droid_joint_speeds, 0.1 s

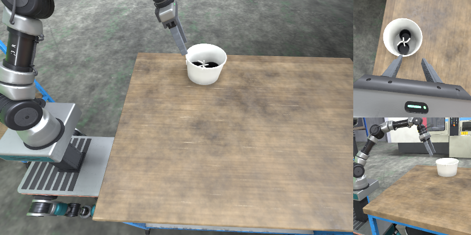R joints 118 -37 120 64 28 72 -170, 595 283 1261, 38 2 -92, 3 -100 -1, 68. Torso joints 245. Camera 588 -346 1657, -2 57 -82, 100 4 0

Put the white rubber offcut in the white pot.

[-0.12, 0.11, -0.07, 0.14, -0.07, -0.03, -0.01, 0.47, 0.000]
